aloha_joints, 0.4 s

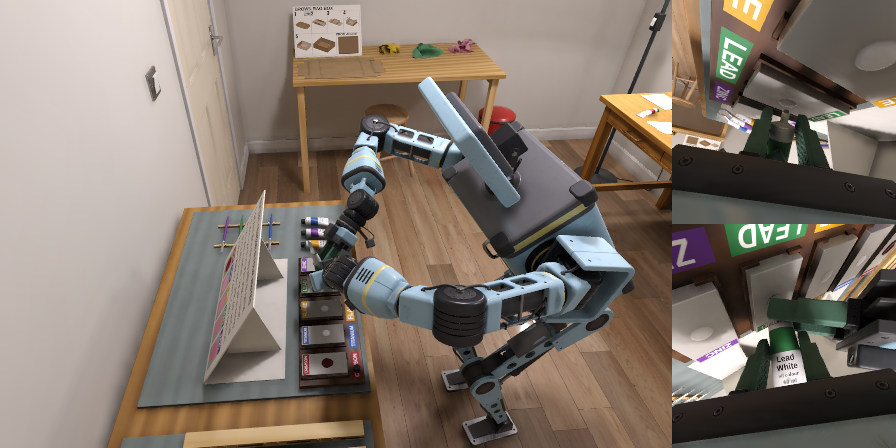R joints 138 39 -108 116 -138 45 -78, 610 -65 92, 69 44 -58, -20 88 43, 33. L joints 140 20 -115 85 -48 31 145, 608 -45 60, 14 -69 -71, 97 22 -2, 28. Torso joints 257. Base. Camera 736 840 972, -15 -77 -63, -98 20 -1
[2.444, 0.341, -2.013, 1.479, -0.835, 0.534, 2.531, 0.25, 2.408, 0.676, -1.880, 2.024, -2.407, 0.778, -1.354, 0.30, 0.257, 0.000, 0.000, 0.000]

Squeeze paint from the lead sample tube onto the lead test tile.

[2.438, 0.343, -2.007, 1.476, -0.833, 0.543, 2.518, 0.34, 2.408, 0.676, -1.880, 2.024, -2.409, 0.780, -1.353, 0.28, 0.257, 0.000, 0.000, 0.000]
